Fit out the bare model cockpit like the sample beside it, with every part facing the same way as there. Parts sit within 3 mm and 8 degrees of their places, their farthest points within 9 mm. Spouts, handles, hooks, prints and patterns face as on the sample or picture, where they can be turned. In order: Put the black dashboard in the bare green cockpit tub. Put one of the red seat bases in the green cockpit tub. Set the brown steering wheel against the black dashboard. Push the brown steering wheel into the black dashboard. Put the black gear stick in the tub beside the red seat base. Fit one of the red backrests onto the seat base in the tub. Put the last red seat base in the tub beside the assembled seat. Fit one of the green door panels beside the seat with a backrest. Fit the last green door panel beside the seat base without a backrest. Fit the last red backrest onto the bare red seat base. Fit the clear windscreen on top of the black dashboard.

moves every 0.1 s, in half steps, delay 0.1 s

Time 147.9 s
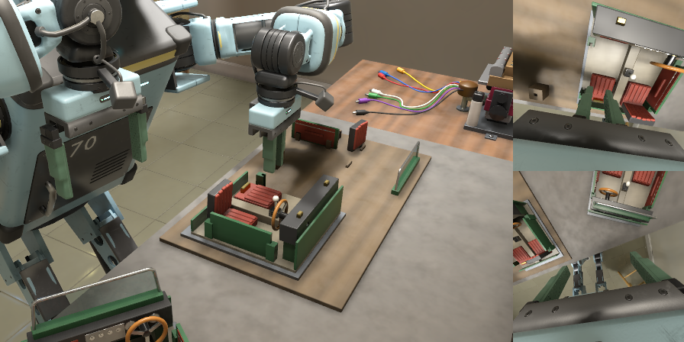C531 R452597404500600500438500421110e388560366 L512629472500600499453499412021e539583544

L543506609
L543506607
L543506609
L541506609
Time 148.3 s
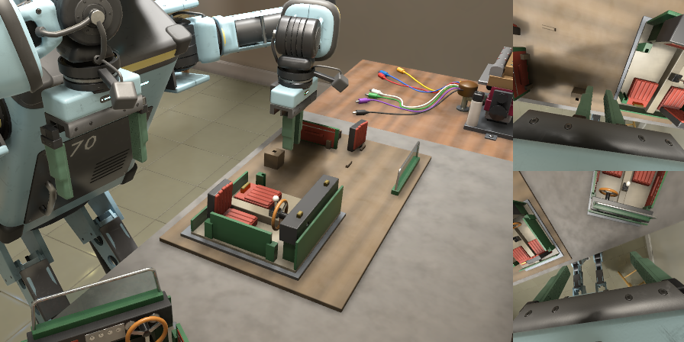C531 R452597404500600500438500421110e388560366 L521631496499600499453499412021e534588571

L541506607
L543504605
L539504597
L533504585
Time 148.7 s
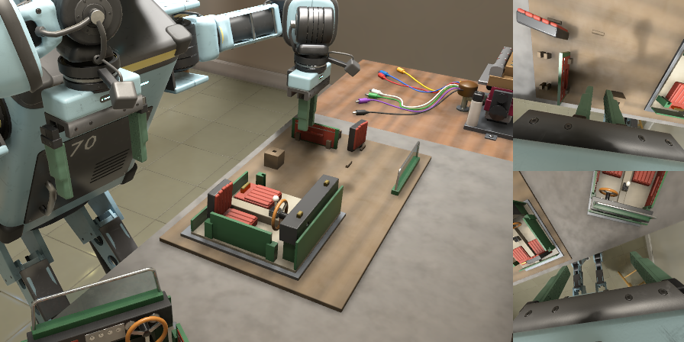C531 R452597404500600500438500421110e388560366 L530632520499600500453499412021e520593595

L524504561
L517502541
L509500520
hold
